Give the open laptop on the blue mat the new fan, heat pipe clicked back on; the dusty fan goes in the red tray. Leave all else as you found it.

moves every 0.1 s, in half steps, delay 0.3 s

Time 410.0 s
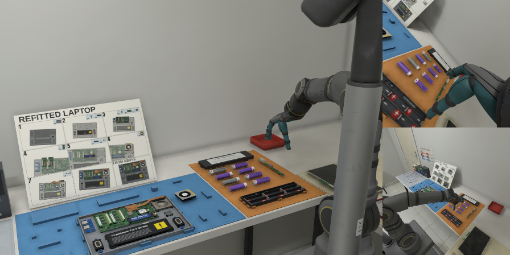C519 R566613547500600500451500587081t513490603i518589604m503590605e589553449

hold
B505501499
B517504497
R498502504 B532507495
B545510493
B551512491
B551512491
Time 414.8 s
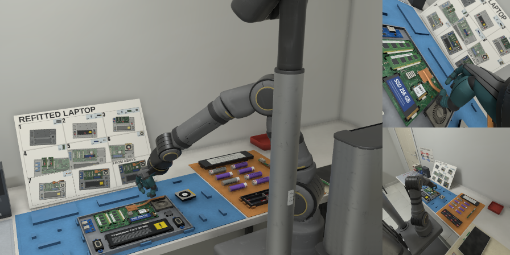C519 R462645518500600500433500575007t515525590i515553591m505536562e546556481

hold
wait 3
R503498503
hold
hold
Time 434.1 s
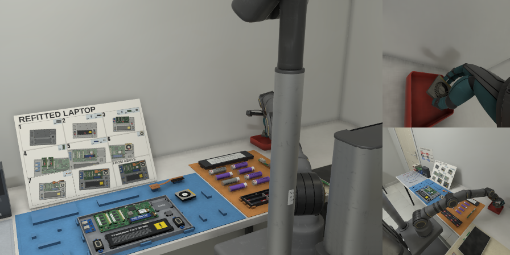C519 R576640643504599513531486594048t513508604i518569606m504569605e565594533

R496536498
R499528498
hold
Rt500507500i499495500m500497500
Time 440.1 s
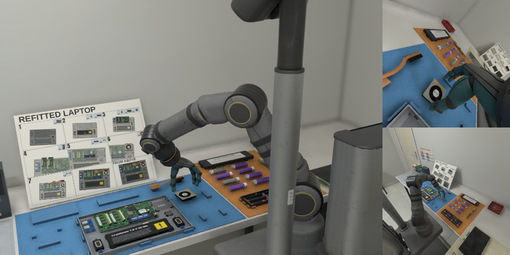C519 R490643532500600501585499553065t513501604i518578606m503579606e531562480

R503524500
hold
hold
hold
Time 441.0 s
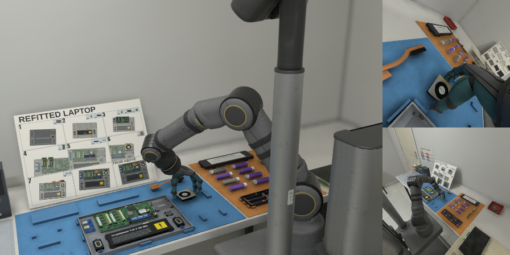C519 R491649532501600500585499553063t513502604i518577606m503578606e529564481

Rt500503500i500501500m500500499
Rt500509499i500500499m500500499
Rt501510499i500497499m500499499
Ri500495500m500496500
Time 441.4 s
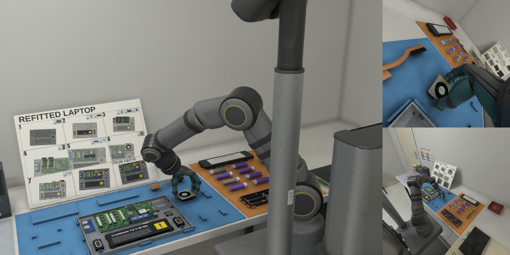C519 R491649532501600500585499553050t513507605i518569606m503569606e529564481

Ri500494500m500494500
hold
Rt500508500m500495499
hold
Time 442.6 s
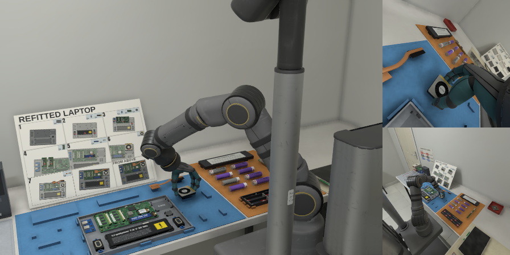C519 R490645531501600500583499556048t513509605i518570605m503569605e530563480

R470498480500430500500
R470498480500430500500
R470500480500428500500
R469498479500428500500
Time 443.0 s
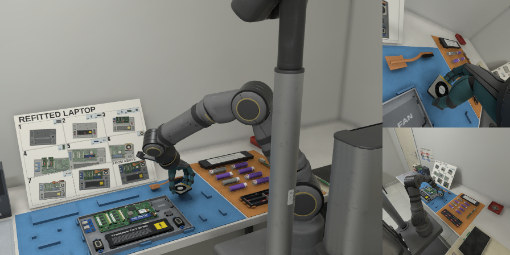C519 R486642528501600501558499581048t513509605i518570605m503569605e536559477

R470500480500428500500
R469498479498430501500
R470500480498430501500
R470498480498430501500
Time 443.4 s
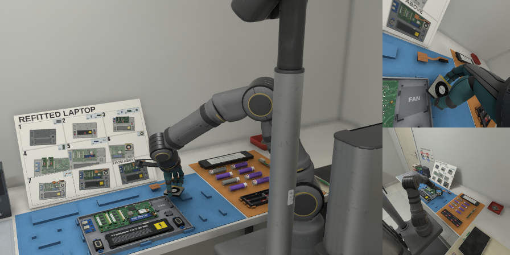C519 R482642525501600501526499597048t513509605i518570605m503569605e541557476

R473500481500430500500
R475506482500438500500
R480512485500448500500
R487524490500466500500
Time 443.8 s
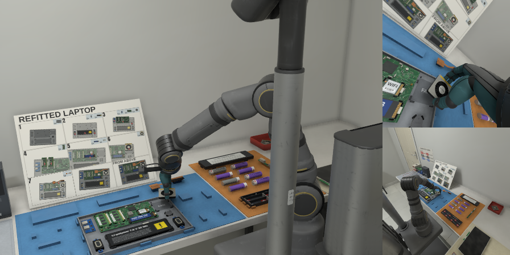C519 R476642522501600501485499599048t513509605i518570605m503569605e546555476

R493528495498480501500
R497524500
hold
R501504502
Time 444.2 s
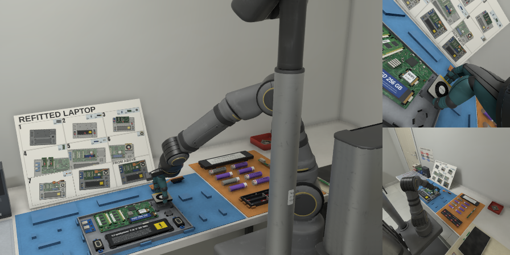C519 R473646519500600501457499590048t513509605i518570605m503569605e548555476

hold
hold
hold
R500504503500498500500
R500510503499496498500
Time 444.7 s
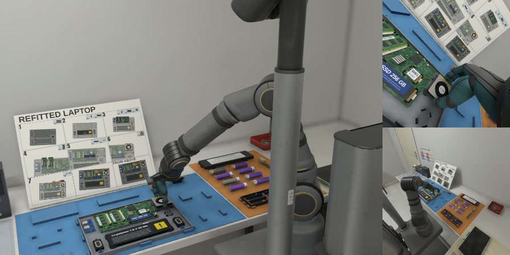C519 R473647519500600501456499590048t513509605i518570605m503569605e547555476

R500514503
R500514503499496498500
R500510503500498500500
hold
hold
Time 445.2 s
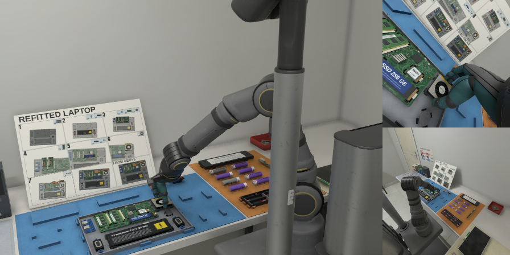C519 R473649519501600500455500589048t513509605i518570605m503569605e546555476

hold
Rt500507500i500497500m500497500
Rt500502500i500499500m500499500
Rt500499500i500501500m500501500
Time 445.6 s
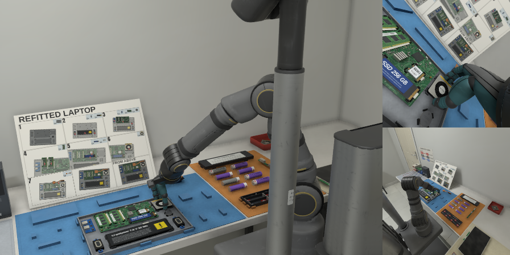C519 R473650519501600501454500589048t513509605i518570605m503569605e546555476

Rt500499500
Rt500498500i500502500m500502500
Rt500498500i500503500m500503500
Rt500498500m500504500
Rm500504500
R501498502m500505500
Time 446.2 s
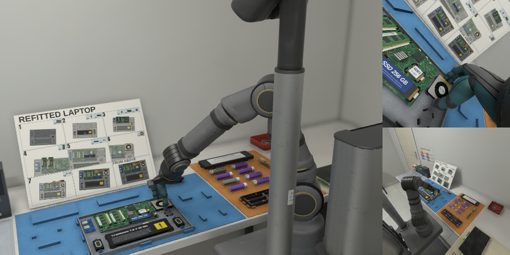C519 R473650519501600501454500589051t513507605i518571605m503570605e546555476

R501486502
R501472502m500505500
R501458502
R501454502m500499500
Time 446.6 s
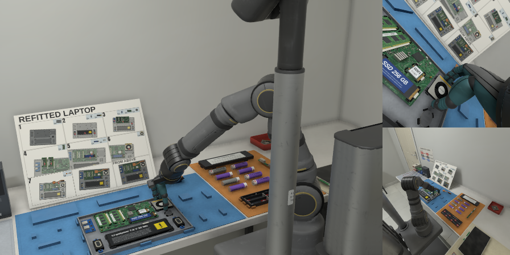C519 R473650519501600501454500589055t513505605i518573605m503572605e546555476

R500464500
Rm500498500
hold
hold
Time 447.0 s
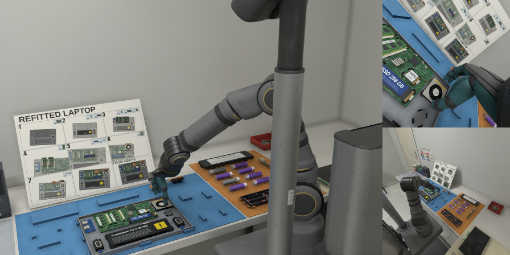C519 R473643519501600501454500589057t513505605i518573605m503575605e550554476

hold
Ri500501500m500499500
Rt499496500i498505500m500490498
Rt500491500i497510500m501472484
Rt500487499i496513499m501466469
Rt500488498i496511498m501474465
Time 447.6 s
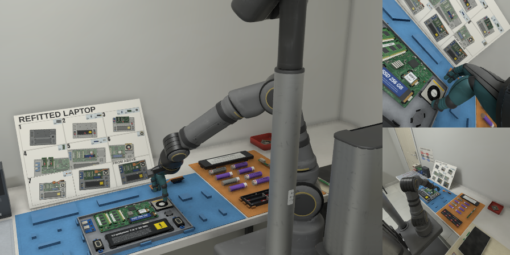C519 R473642519501600500454500589057t513505605i518573605m503574605e550554476

Rm501489476
hold
Rm501499494
Ri500501500m500500495
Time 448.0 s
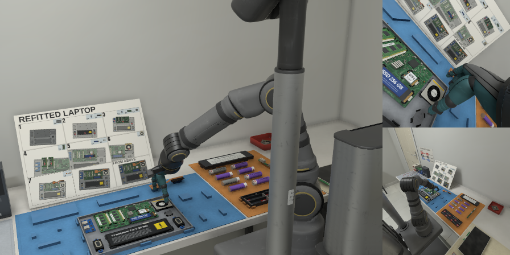C519 R473642519501600501454500589058t513493604i514587604m504539577e550554476

R502500512500498500500t500509500i500494501
R502498527500494500500t500513496i500489496
R503498550500488500500t500516489i500488493
R503498576500482500500t500513488i500488487
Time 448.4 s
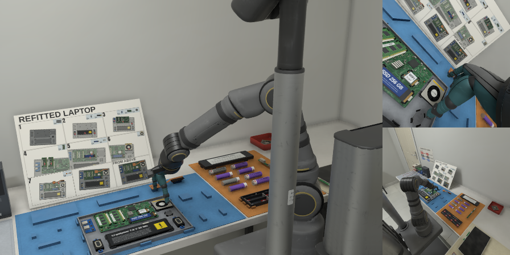C519 R473642519501600501454500589060t513490603i513588604m505536563e550554476

R506498597498476501500t500512491i500490490
R506498613498472501500t501511496i501490494
R507498614500472503500t501510498i501490498
R505502605501474502500t501511499i501490499
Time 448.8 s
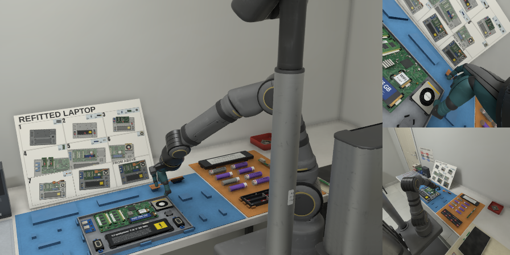C519 R473642525501600501449500586036t513507595i513573598m505537562e550554477

R504510583501480502500t500505500i500498500
R502520556501486502500t500500499i500498499m500500499
R503522531t500496500i501496500m500500501
R503516513t501500500m500500501
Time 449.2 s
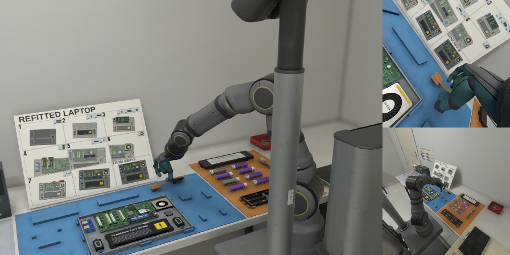C519 R473642543501600500437501577017t514519591i514560592m505537562e546556484

Rt500502500i500496500
Rt500504500i500497500
Rt500504500
Rt500500499i500499500
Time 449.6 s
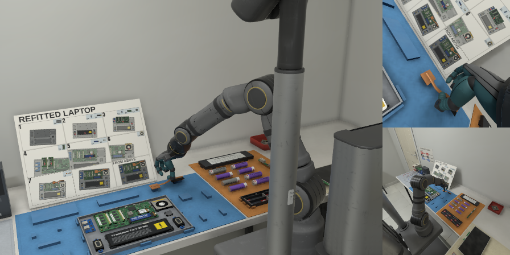C519 R474645550500600500432500574015t514519591i515556591m505537562e544558489

R501502502t500501500
R500512500i500498500
R500524500t501504499i501495498m500500498
R500530500t501500500i500499500m500500499
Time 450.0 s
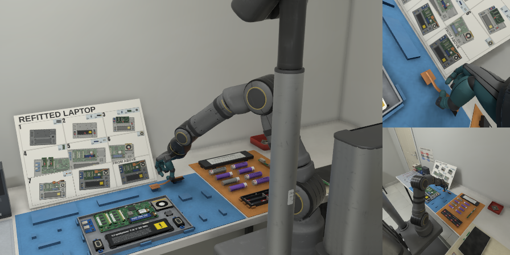C519 R474646550500600500432500573010t514523590i515554591m505537563e544558489

R500530500t500501500i500501500m500500501
Rm500500501
R501510502
hold
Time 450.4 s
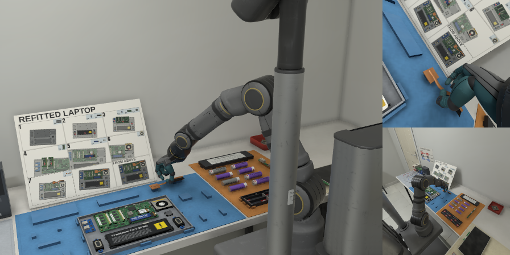C519 R474649550500600500432500573007t515525590i515552591m505536561e543559490

hold
Rt500503500i500498500
Rt500505500i500496500
Ri500496500
Ri500495500
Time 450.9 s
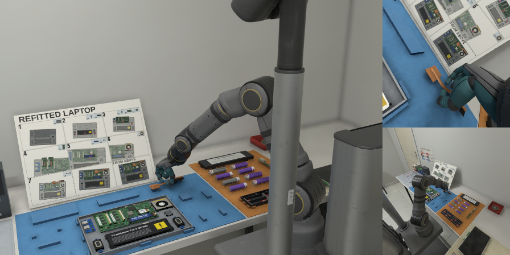C519 R474651550500600500432500573008t514525590i515553591m505536562e542559490

Rt500502500i500495500
Rt500502500
Rt500499499i500499499
Rt501503498i501496498m500500499
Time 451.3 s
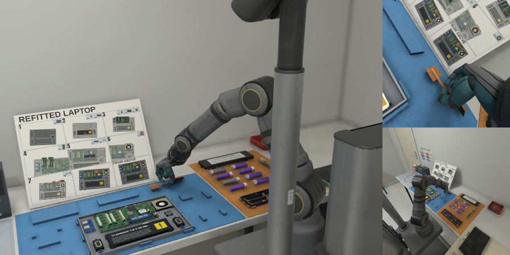C519 R474651550500600500432500573000t515530590i515549592m505536562e542559490

Rt501502498i501497498m500500497
Rt501503499i501497499
Rt500503499i500497499
Rm500500498
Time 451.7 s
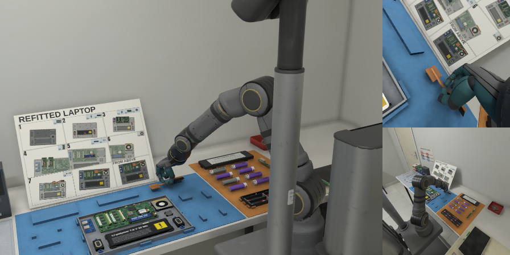C519 R474651550500600500432500573000t515530590i516547591m505536562e542559490

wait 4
R502502499
hold
hold
hold
R501490502
R500478497
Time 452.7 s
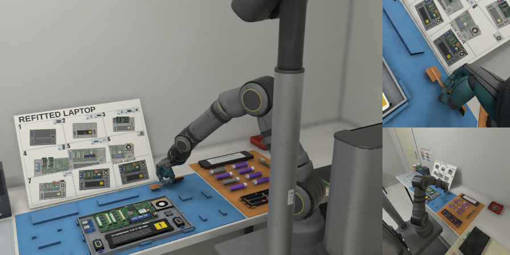C519 R474651550500600500432500574000t515530590i516547591m505536558e542559490

R493468482
R482464460
R468472428
R457484403500502500500
R449494386
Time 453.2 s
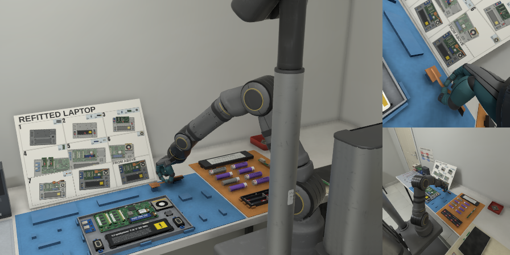C519 R473649549500600500432500574000t515530590i516546591m505536558e543559489

R449500383
R454502395500502500500
R464506413
R475516440
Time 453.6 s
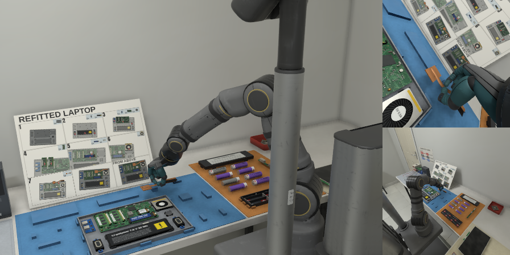C519 R467645535500600500433500574000t515530590i516546591m505536558e543557482

R487524466t501503499i501496498
R496522485
hold
hold
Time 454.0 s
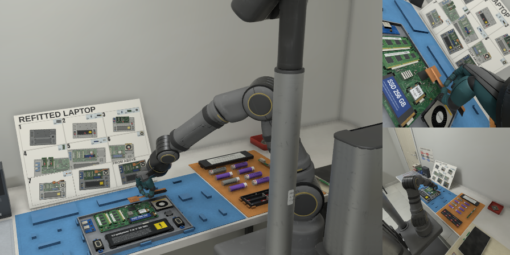C519 R460646520500600500433500575000t515530590i516546591m505536558e541557476

hold
hold
R498500504497502497500
R500502506494502492500
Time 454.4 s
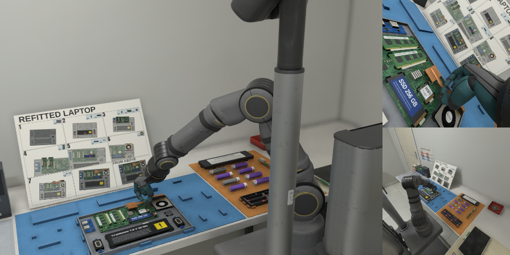C519 R460649517500600500433500575000t515530590i516546591m505536558e539558475

R500504506
R500508503495500494500
R500510503
R500510503
R501506502499500498500
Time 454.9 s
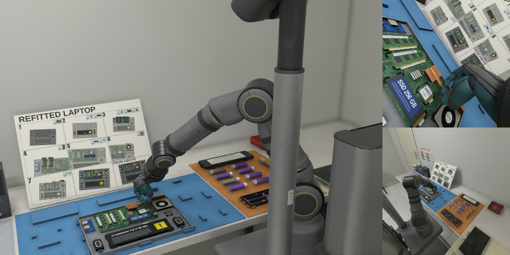C519 R459650518503600498434503575000t515530590i516546591m505536558e538558477

hold
hold
R501500502
hold
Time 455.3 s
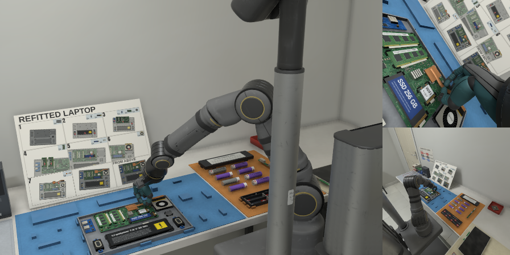C519 R459651518505600497434505575000t515530590i516546591m505536558e537559477

hold
Rt500502499i500498499
Rt500501500i500499500
Rt500499500i500501500
Rt500498500i500502500
Rt500497500i500503500
Rt500496500i500504500
Rt500496500i499506500m500500502
Rt500498500m500500503
Rm500500503
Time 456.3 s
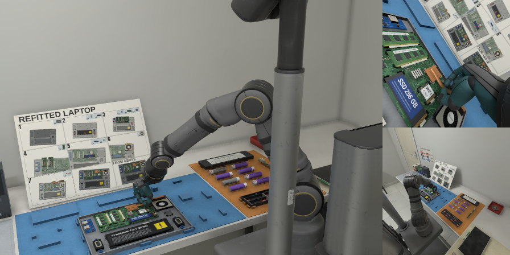C519 R459652518505600497434506575001t515528590i516548591m505536558e537559477

Rm500500502
R501496502m500500502
R501488502
R501480502
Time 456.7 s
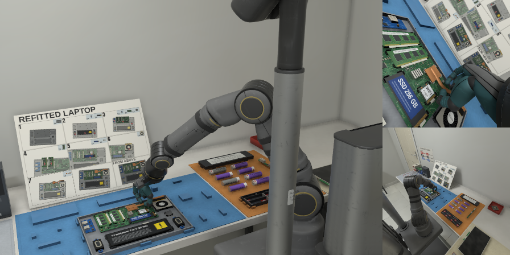C519 R459652518505600497434506575007t515525590i515554592m505536561e537559477

R501476502
R501480502
R501486502
hold
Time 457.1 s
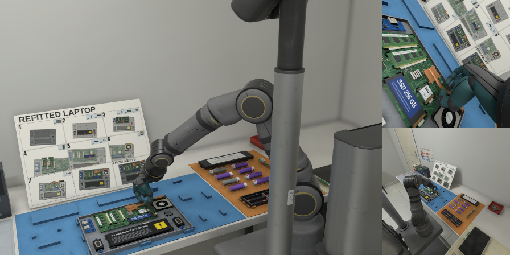C519 R459650518505600497434506575007t515525590i515554592m505536562e537559477

hold
hold
R495500497501506502500
R489500493503512503500
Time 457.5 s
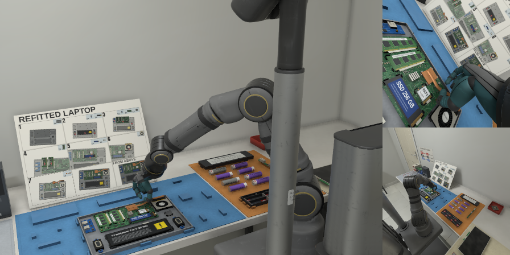C519 R459648518505600497434506575007t515525590i515554592m505536562e539558477

R478500487504522505500
R470500480505528506500
R466502479505532506500
R470506480505530506500
R478514487504522505500
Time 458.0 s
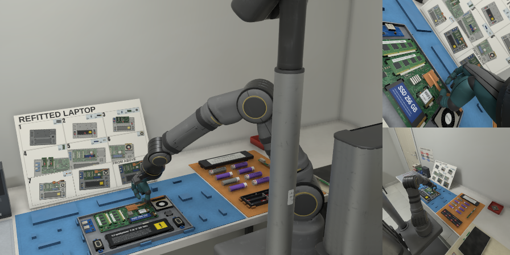C519 R458648517504600497439504579007t515525590i515554592m505536562e537559476

R488522492503514503500
R495526497
R499526498
R501524502
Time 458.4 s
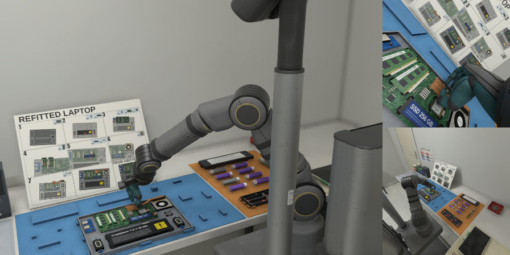C519 R453649513500600500452500588007t515525590i515554592m505536562e532561472

R501526502
R501532502
R501538502t500502501i500499501
R501538502t501505500i501495500m500500498
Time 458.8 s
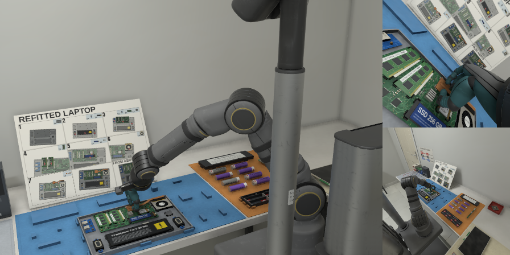C519 R452652513499600501455499589007t515525589i515554590m505536562e529563471

Rt501508499i501492499m500500497
hold
Rm500500497
Rm500500497
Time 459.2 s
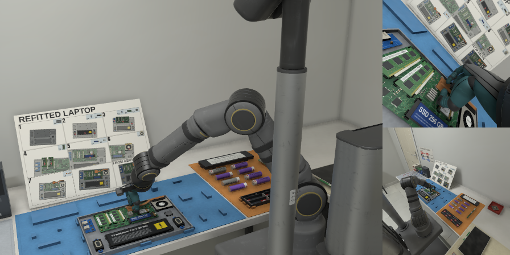C519 R452652513498600501455498589007t514526588i515554589m505536562e529563471

hold
R503526497m500500497
R503518497
R503508497
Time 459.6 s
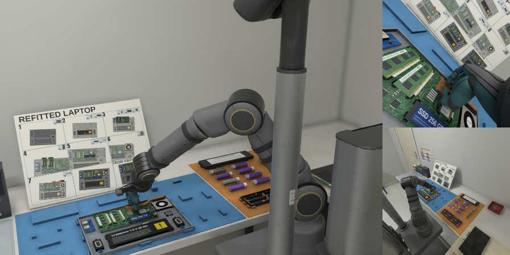C519 R451653513498600501455498590002t514530586i516551587m505536558e529563471

R503500497m500500498
R502496499t501505500
Rt501505499i501495500m500501498
R501496502t501506498i501494499
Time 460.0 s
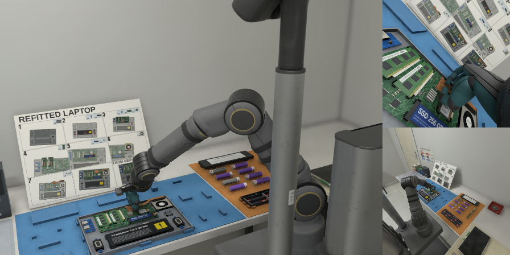C519 R452653513499600501455499589000t515531587i516550588m505536555e529563471

R501494502m500501499
Rt501507497i501493498
R500494500t501508496i501493497
Ri501492497
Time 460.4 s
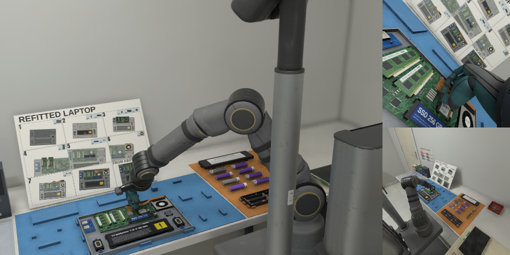C519 R452652513500600500455499589000t515532589i516548590m505537553e529563471

Rt501509495i501492496
hold
R503496500
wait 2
R503498500t501507496i501494497
R503500500t500502499i500498499
Rt500499500i500501500
R503498500t500498500
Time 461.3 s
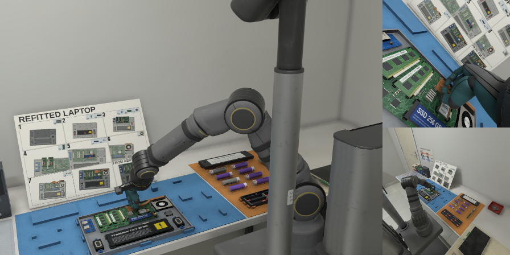C519 R452652513500600500455500589000t514532590i515548591m505538553e530563471

R503486500t500497500i500502500
R501468502t500499500i500501500
R501448502t500496500i499503500m500499503
R503430500t500491500i499509500m500499506
R513408494t499486500i498514500m500499506
R527392488t498483501i498517500m500500505
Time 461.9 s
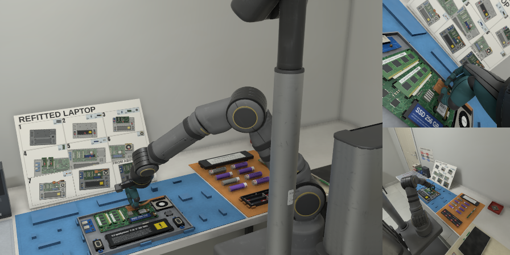C519 R452649513500600500455500589002t514530590i515550591m505538553e531562471

R546390477t499483506i499518507m500500504
R558402470t499483510i499518513
R555424469t500484512i500517512m500500502
R546446477t502483507i500513505
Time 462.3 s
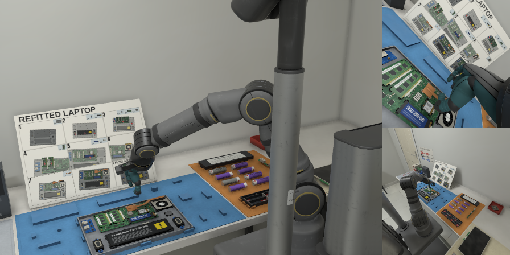C519 R454634512499600500455499589024t513514591i513566592m505536560e538558472

R528468487t500488503
hold
Ri500501500
hold
